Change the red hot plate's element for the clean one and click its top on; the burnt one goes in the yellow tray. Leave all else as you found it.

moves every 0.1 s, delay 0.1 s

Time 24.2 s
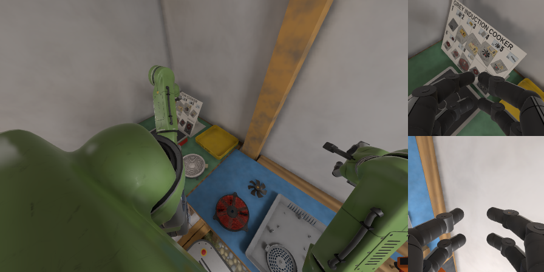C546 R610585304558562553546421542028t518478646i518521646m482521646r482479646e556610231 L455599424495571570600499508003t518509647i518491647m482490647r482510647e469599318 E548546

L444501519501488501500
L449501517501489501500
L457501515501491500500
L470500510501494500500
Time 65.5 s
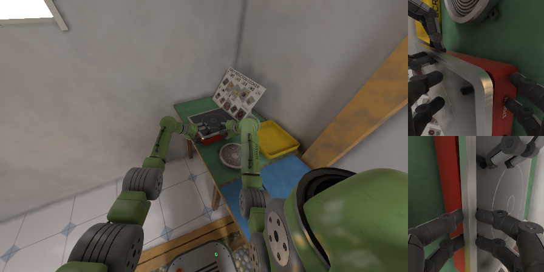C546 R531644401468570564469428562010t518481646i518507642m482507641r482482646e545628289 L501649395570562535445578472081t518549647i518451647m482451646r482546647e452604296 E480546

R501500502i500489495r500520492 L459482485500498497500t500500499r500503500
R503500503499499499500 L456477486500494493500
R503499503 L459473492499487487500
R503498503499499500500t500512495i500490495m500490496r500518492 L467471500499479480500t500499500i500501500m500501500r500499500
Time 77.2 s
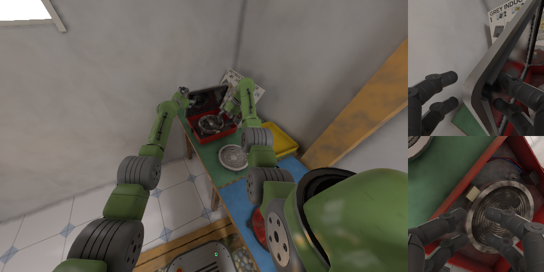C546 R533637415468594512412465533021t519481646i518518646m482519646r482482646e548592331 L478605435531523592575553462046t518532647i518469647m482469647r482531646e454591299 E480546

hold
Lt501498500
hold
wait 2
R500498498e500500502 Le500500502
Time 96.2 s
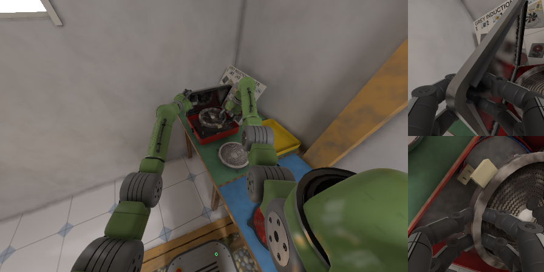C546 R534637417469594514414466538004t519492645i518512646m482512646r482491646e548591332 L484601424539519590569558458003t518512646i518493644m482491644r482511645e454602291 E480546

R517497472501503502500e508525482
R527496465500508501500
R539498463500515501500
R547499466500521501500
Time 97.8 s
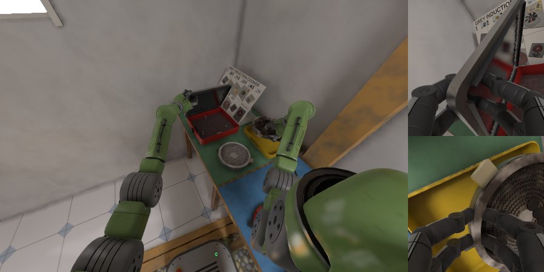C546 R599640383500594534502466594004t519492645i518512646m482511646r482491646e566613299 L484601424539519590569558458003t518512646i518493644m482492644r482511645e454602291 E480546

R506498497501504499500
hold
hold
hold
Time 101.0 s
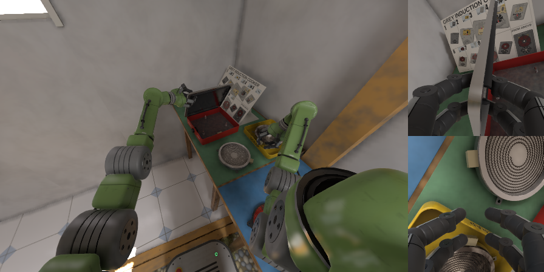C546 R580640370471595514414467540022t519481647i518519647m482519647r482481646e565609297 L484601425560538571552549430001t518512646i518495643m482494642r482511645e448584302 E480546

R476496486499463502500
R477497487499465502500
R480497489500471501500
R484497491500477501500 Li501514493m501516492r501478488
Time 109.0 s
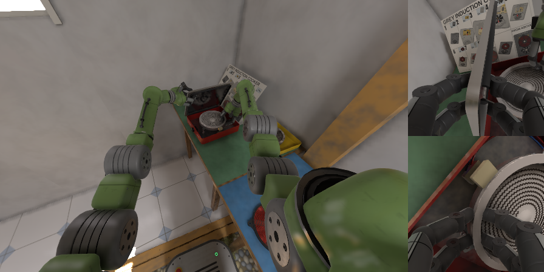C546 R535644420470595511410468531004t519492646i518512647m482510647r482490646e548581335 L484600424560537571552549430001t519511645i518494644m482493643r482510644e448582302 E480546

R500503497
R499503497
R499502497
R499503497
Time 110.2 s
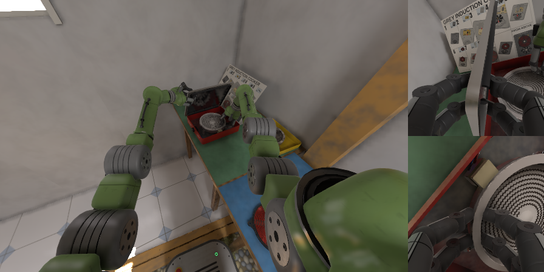C546 R536649420470595512410468531004t519492646i518512647m482510647r482490646e549584335 L484600424560537571552549430001t519511645i518494644m482493643r482510644e448582302 E480546

Rt499520490i500464477m500466479r500535476e499503503
Re499501503
Re499501503
Re499500503
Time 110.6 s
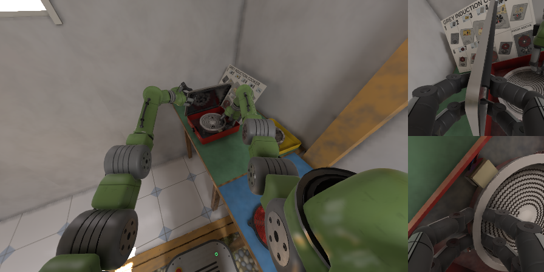C546 R536650420470595512410468531004t519492646i518512647m482510647r482490646e549585335 L484600424560537571552549430001t519511645i518494644m482493643r482510644e448582302 E480546

Re499500503 Lt499486492i501514493m501514494r501477486
R500497497 L500499497
hold
R499498497501500501500
R499498497
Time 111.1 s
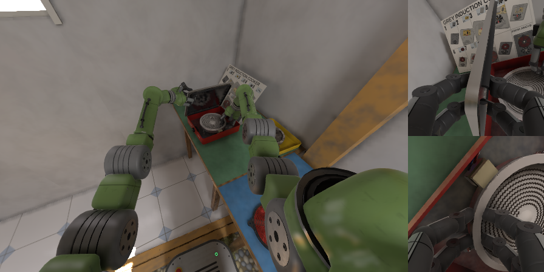C546 R536649420471595512410468531004t519492646i518512647m482510647r482490646e549585335 L484600424560537571552549430000t518510644i518494644m482493644r482509644e448583302 E480546

hold
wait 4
Ri500463476r500535475
R499498497500500500500t499514493i500472485m500475487r500526484
Rt500504498i500491496m500492497r500508496
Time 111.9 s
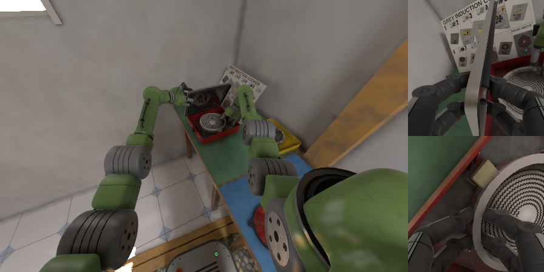C546 R536650420471595512410468531004t519492646i518512647m482510647r482490646e548586335 L484600424560537571552549430000t518510644i518494644m482493644r482509644e448583302 E480546

Rt500499500i500501500m500501500r500499500
R500499497t500499500i500501500r500499500
Rt500498500i500501500m500502500r500498500 L499498498
R500499497t500498500i500501500r500498500
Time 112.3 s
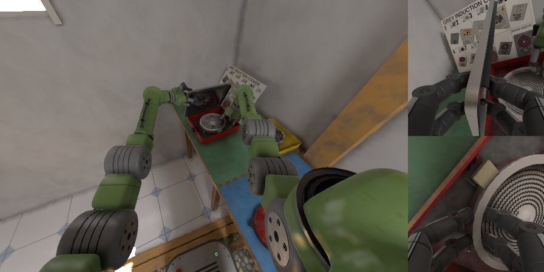C546 R536649420471595512410468531009t519490647i518515647m482513648r482488646e548586335 L484600424560537571552549430000t518510644i518494644m482493644r482509644e448583302 E480546

Rt500492500i500505499m500505499r500494500
Rt499490500i500507499m500507499r500493500 Lt500487494i500515493m500515494
Rt499493500i500505499m500505499r500495500
Ri500501500
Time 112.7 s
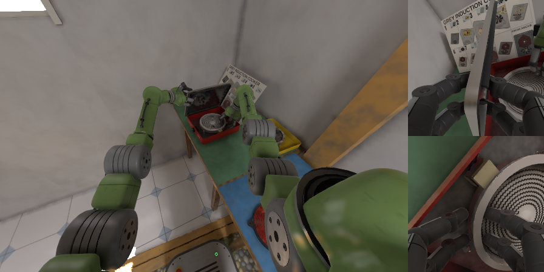C546 R536650420471595512410468531022t519482647i518519647m482518647r482483646e548586335 L484600424560537571552548430000t518510644i518494644m482493644r482509644e448582302 E480546

hold
R499499497
R498497497499500500500
R498489497e499494503 Lm500516493
R499478496t500497500i500503500m500503500r500497500e499497500
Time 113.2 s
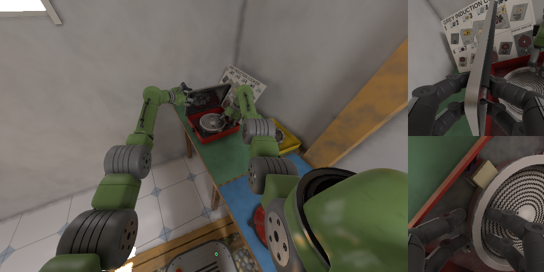C546 R536649420470595511410468531023t518481647i518519647m482519646r482481646e548585335 L484600424560537571552548430000t518510645i518494644m482493644r482509644e448582302 E480546

R499466493500502500500e499497497 Le500499502
R498455490500504500500
R497448486499507500500i500501500 L500499496
R496444483499510500500 L501499495501500501500
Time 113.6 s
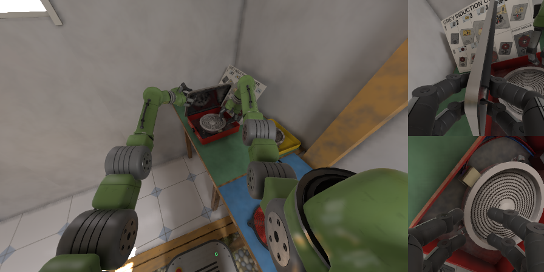C546 R535635418471595513412468534028t518478647i518522647m482522646r482479646e548585333 L484600424560537571552549430001t518510645i518494644m482493644r482509644e448583302 E480546

R495442483499512500500 L502499494502500501500
R494443486500513501500e496480493 L503500493503500501500
R490445492501516502500e494482497 L504501493504500502500
R486449498502519502500 L504501492504500502500
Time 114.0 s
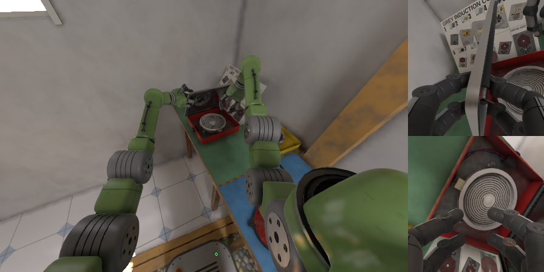C546 R533610413473595518420468550029t518478647i518522647m482522646r482478646e547576328 L485600423559536572551551431001t518511645i518494644m482493644r482509644e448586301 E480546

R481454504503522503500 L505501492504500502500
R478461508503523504500e487485503 L504502492504500502500t501487493m500516491r500478487
R477465512504523504500e486490507 L504502493504500501500e503509496
R479472513504522504500 L503501494504500501500e502506496
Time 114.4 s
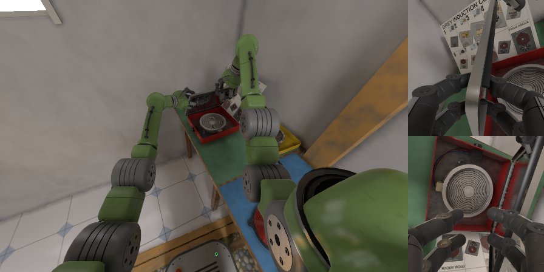C546 R525591416477592530441462571029t518478647i518522647m482522646r482478646e542568327 L487601420558534574550557434001t518511645i518494644m482493644r482509644e450592298 E480546

R484480510504516503500 L503500495e502503498
R490487505503510502500 L501500496e501503500
R495493501502505501500 L500499497501500500500
hold
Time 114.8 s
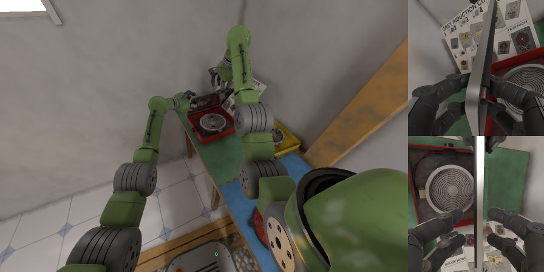C546 R520585421481590539459457580029t518478647i518522647m482522646r482478646e537566329 L489603419558532575549559436000t519511645i518494644m482493644r482509644e451595296 E480546

hold
hold
hold
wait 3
R497504501
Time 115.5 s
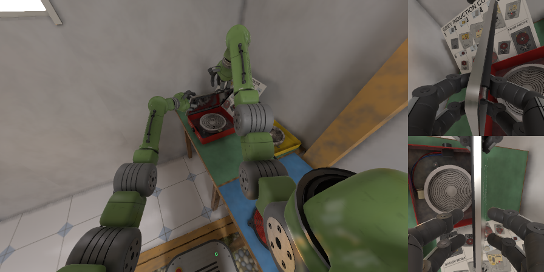C546 R520585421481590539459456580029t518478647i518522647m482522646r482478646e537566328 L488603419558532575549559436000t519511645i518494644m482493644r482509644e451596296 E480546

R495509506 Lt500488494i500514493m500515492r500479488
R494512509
R493512509500501500500 Li500513494m500515493r500480489
R494511507
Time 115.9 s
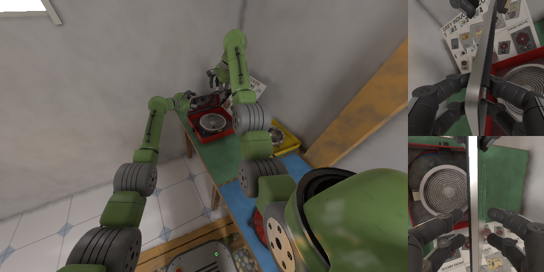C546 R518589424481590539459457580029t518478647i518522647m482522646r482478646e536567330 L488603419558532575549559436001t518511645i518494644m482493644r482509644e450596296 E480546

R496508504
R497506502
R497504501
R499501500 Lt500489495i500512495m500514494r500481490
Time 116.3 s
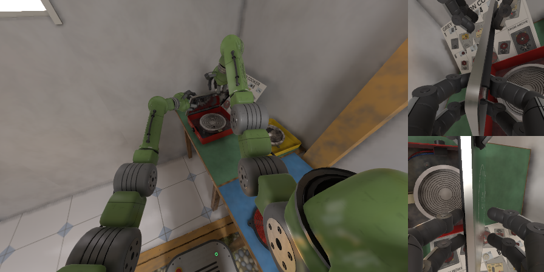C546 R516593427481590539460457581029t518478647i518522647m482522646r482478646e535568332 L488603419558532575549559436001t518511645i518494644m482493644r482509644e451596296 E480546

hold
Rt500501500 Li500512494m500514493
Ri500497500m500498500r500499500 L500498498
Ri500495500m500495500
R499499498i500495500
Ri500495500m500495500
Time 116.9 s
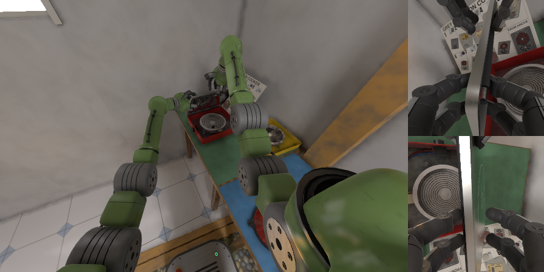C546 R516593427481590539460457581025t518478647i518519647m482519646r482478646e535568332 L489603419558532575549559436001t518511645i518494644m482493644r482509644e451596296 E480546

Ri500495500m500495500
Ri500495500
Ri500495500m500495500
Ri500495500m500495500
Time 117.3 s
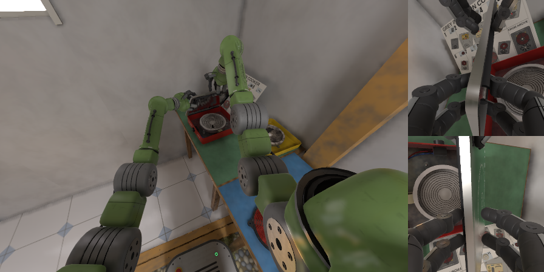C546 R516593427481590539460457581019t518478647i518513647m482514646r482477646e535568332 L489603419558532575549559436001t518511645i518494644m482493644r482509644e451596296 E480546

Ri500495500m500495500
Ri500494500m500495500
Ri500494500m500495500
Rm500495500
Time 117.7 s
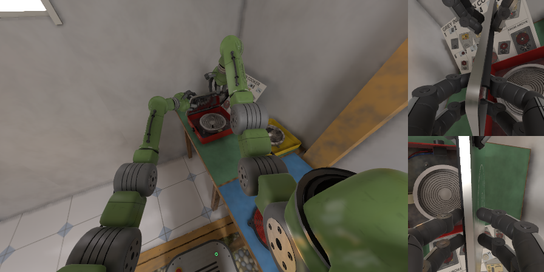C546 R516593427481590539460457581014t518478647i518508647m482509647r482477646e535568332 L489603419558532575549559436001t518511645i518494644m482493644r482509644e451596296 E480546

Rt500504499i500495498m500496498r500504499
Rt500507498i500493496m500494496r500508498
Rt500508498i500492496m500494497r500509498
hold
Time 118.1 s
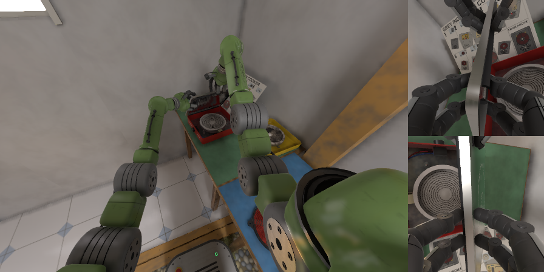C546 R516593427481590539460457581009t518479646i518504646m482504645r482480646e535568332 L489603419558532575549559436001t518511645i518494644m482493644r482509644e451596296 E480546

Rr500505499 Lt500492496i500509496m500511495r500485493
Lt500497499i500503499m500504499r500495498
Lt500501500i500499500m500499500r500501500
Lt500501500i500499500m500499500r500501500
Lt500501500i500498500m500498500r500501500
Lt500502500i500498500m500498500r500501500
Lt500506500i500492501m500492501r500506500
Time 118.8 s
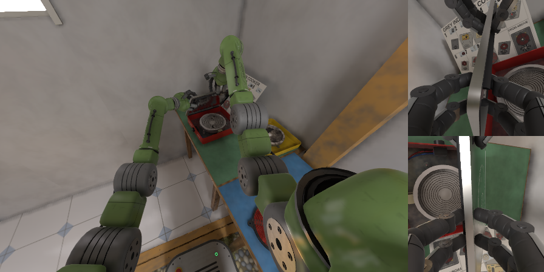C546 R516593427481590539460457581007t518481646i518504646m482504646r482481646e535568332 L489602419558532575549560436005t518513646i518492644m482491644r482512645e451596296 E480546

Lt500514501i500484502m500485502r500515501
Li500484502m500484502r500516501
R499498499 Li500487501m500488501r500510501
Li500493501r500504501
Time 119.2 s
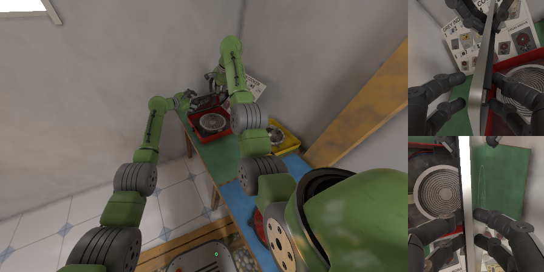C546 R516593428481590539460457581007t518481646i518504646m482504645r482481646e535568332 L489602419558532575549560436033t518526646i518478646m482477646r482526646e451596296 E480546

Lm500497500
Rr500506498
Li500499500
R500499498 L500500497
L500500496
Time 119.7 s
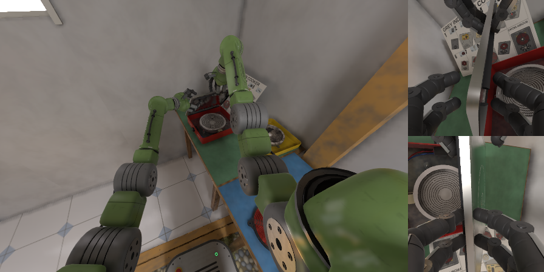C546 R516593428481590539460457581007t518481646i518504646m482504645r482481646e535567332 L489603419558532575549560436039t518528647i518473647m482473646r482528647e451596296 E480546

Ri500493496m500494497r500507497 L500500496
R500498499t500506498i500492496r500508497 L500500497
Rt500507498i500490495m500492496r500510497 L500500497
R501498498t500508497r500511496
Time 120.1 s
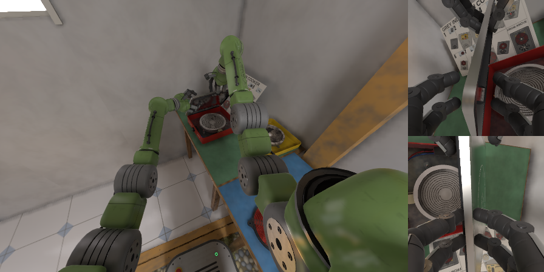C546 R516593428481590539460457581007t518481646i518504646m482504645r482481646e535567332 L489603419558532575549559436039t518528647i518472647m482473646r482528647e451597295 E480546

Rt500509497i500488494m500490495r500513496 L499499496
R501499497501500500500i500487493m500489494r500514495 L495500493501500501500
R502500495502500501500t500510496i500486492m500488493r500515494 L490501490502500501500
R503502492504500502500t500511496i500484492m500486493r500516494 L484503484503500501500
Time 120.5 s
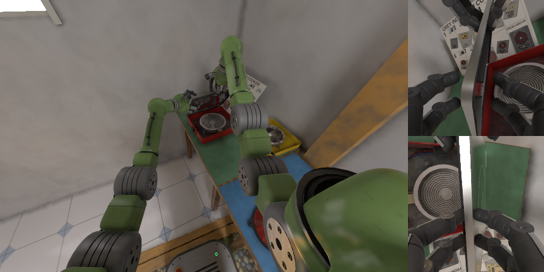C546 R517594427481590539460456581006t518482646i518503646m482504645r482481646e535568332 L488604417558532575549560437039t518528647i518472647m482473646r482528647e450598294 E480546

R504504489505500502500i500483491r500518493 L479504479504500502500
R505507485506500503500t500512495i500482490m500484492r500519492 L473504477504500502500
R506509483507500504500t500513494i500481489m500483490r500521491 L469502478503500501500
R507512482508500504500 L468501480502500501500
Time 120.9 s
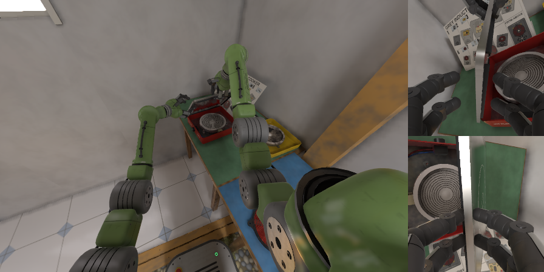C546 R519597423477586546462449577005t518482646i518503646m482503645r482481646e537578327 L478606409557530577547565440039t518528647i518472647m482473646r482528647e447606287 E480546

R508514481509500504500 L469499482
R509516480509499504500 L472498484
R509518480508499504500 L476499486
R508520481507500504500 L483499490
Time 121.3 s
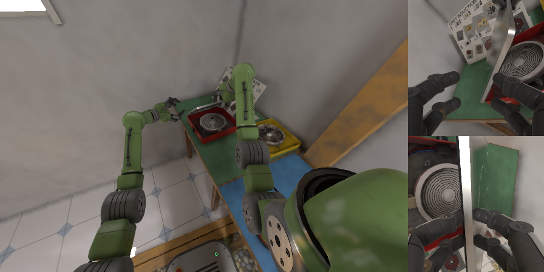C546 R523604416472578556465437569005t518482645i518503646m482503645r482481646e541595317 L465606403556529577547566441039t518528647i518472647m482473646r482528647e441611281 E480546

R508521481506500503500t500510496i500486492m500488493r500517493 L489499493
R508523482504500502500t500504499i500495498m500496498r500506498
R507525484503500501500t500500499i500501500m500501500r500499500
R506526486t500499500i500502501m500502501r500499500
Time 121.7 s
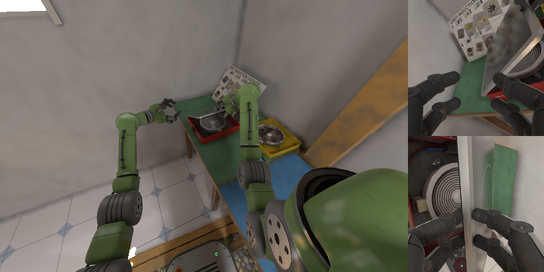C546 R526614410469572563468430564006t518480646i518502645m482502644r482480646e544609306 L461606401557529577547566441039t518528647i518472647m482473646r482528647e439612280 E480546

R505527487t500500499i500503500m500503500r500498499
R504526489500500500500t500500499i500503500m500503500r500499499
R504526491t500497499i500507500m500507500r500496499
R503524493t500497500i500513501m500514502r500496500 L499499498
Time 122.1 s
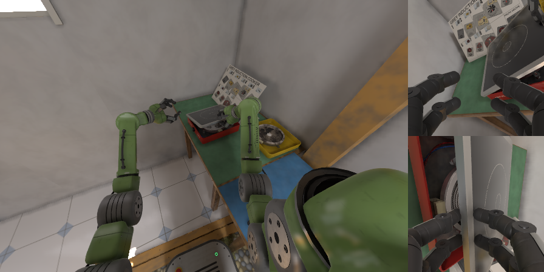C546 R528626405469571563468429563013t518477646i518505645m482505644r482476646e544618298 L462606401557529577547566441039t518528647i518472647m482473646r482528647e439612280 E480546

R502523493t500497500i500515501m500515502r500496500
R501519494t500499500i500512501
R501518495t500503499i500494499m500495499r500504499
R501514497t500509498i500484496m500485496r500512498
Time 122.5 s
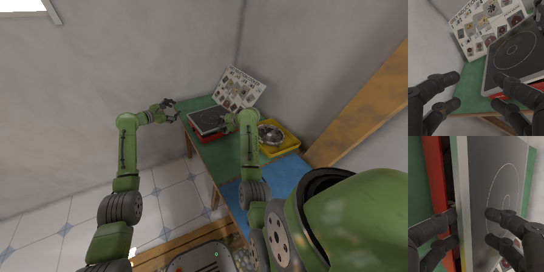C546 R529636403469571563468430563033t518471647i518520646m482519646r482470646e544623294 L461606401557529577547566441039t518528647i518472647m482473646r482528647e439612280 E480546

R500511498t500515496i500476492m500477492r500521495
R500507499t500517495i500478490m500478491r500524493
R499504499t500510497i500490496m500490496r500515496
R499503499t500506498i500496499m500499500r500510497
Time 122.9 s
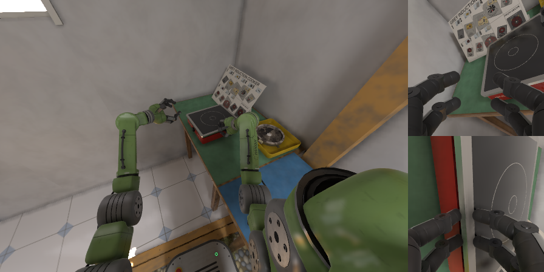C546 R529641403469571563468429563011t518476646i518503642m482503642r482476646e544625292 L461606401557529577547566441039t518528647i518472647m482473646r482528647e439612280 E480546

R499503499500500500500t500504499i500501501m500503502r500506498
R500503498t500502500i500503502m500505503r500504499
R501503497t500501500i500505502m500506503r500502499
R501502495t501500500i500505503r500500499
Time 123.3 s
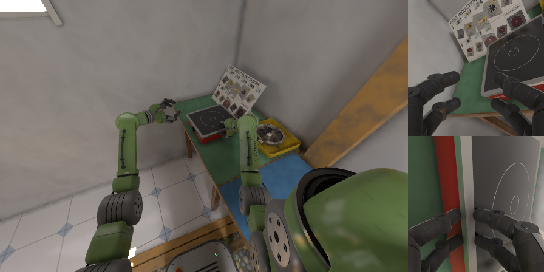C546 R529643402469571563468429563014t518476646i518505644m482506644r482476646e545626291 L461606401557529577547566441039t518528647i518472647m482473646r482528647e439612280 E480546

R502501494t500499500m500504501r500499500
R503500492t500501500i500500501m500501501r500501500
R504498490t500502500i500513501m500513501r500502501
R503495492m500512501
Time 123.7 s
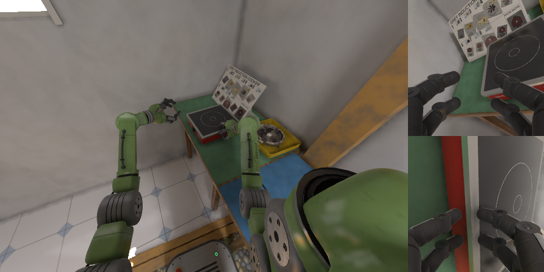C546 R531643400469571563468429563017t518476646i518509646m482510646r482476646e545627289 L461606401557529577547566441039t518528647i518472647m482473646r482528647e439612280 E480546

R501492496
hold
hold
hold
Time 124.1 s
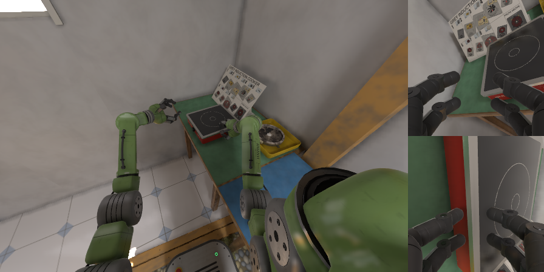C546 R531641399469571563468429563028t518478646i518521647m482521646r482478646e545627288 L461606401557529577547566441039t518528647i518472647m482473646r482528647e439612280 E480546

hold
R500498498
hold
L500500499
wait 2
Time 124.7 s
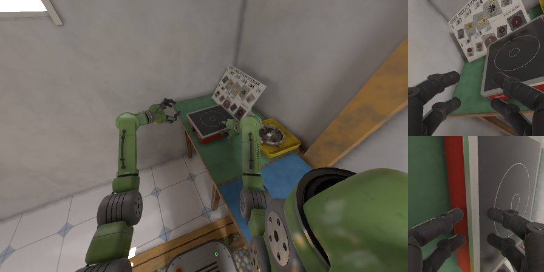C546 R531641399469571563468429563028t518478646i518522647m482522646r482478646e545627288 L461606401557529577547566441039t518528647i518472647m482473646r482528647e439612280 E480546

hold
R498499502498500499500
R496499505495500498500
R494499509495500497500
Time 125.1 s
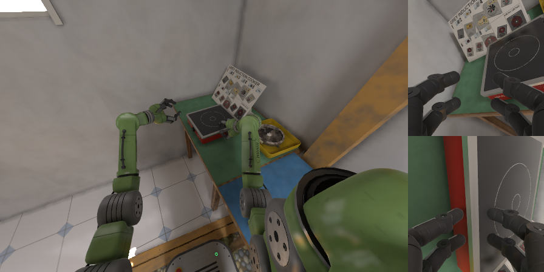C546 R531641400469572562468431565028t518478646i518522647m482522646r482478646e545626289 L461606401557529577547566441039t518528647i518472647m482473646r482528647e439612280 E480546

R492499512496500497500
R489499515
R487498517499500500500t500502500 L500499499
R485500519t500505500r500505500
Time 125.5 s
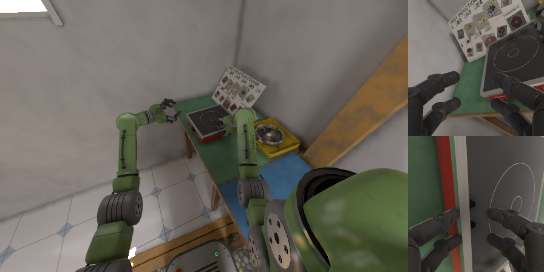C546 R528641405472577557465436569033t519473647i518522647m482522646r482473647e543622297 L461606402556529577547566441039t518528647i518472647m482473646r482528647e439612281 E480546

R487500517t500507500r500507500
R493495508t500507499r500507499
R498488500t500507499r500507499
R496479505t500507499r500508499
